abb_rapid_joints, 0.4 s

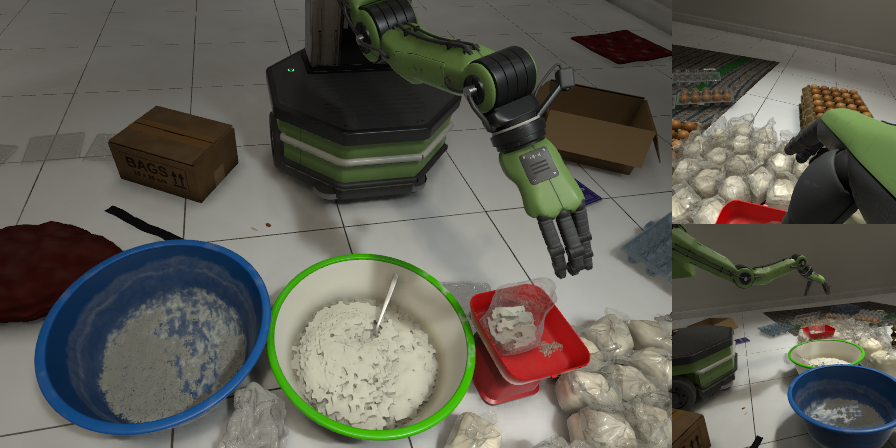R joints 51 -18 52 -61 21, 729 81 384, 5 42 -91, 100 -6 2, 96, tips 15 -12 123, 21 106 124, 4 106 125, -13 107 122. Torso joints 152. Camera 1076 -323 794, -69 18 -70, 20 98 5
MoveAbsJ [50.6,-17.6,52.4,-60.7,20.9], vmax, fine, tool0;
g_MoveTo 96.0;
Set_thumb [15.0,-12.1,123.1];
Set_index [21.1,105.7,124.2];
Set_middle [4.0,106.3,125.3];
Set_ring [-12.5,106.7,121.6];
Set_torso [151.5];

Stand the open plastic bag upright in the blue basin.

MoveAbsJ [50.8,-17.6,53.0,-61.5,21.0], vmax, fine, tool0;
Set_torso [109.4];
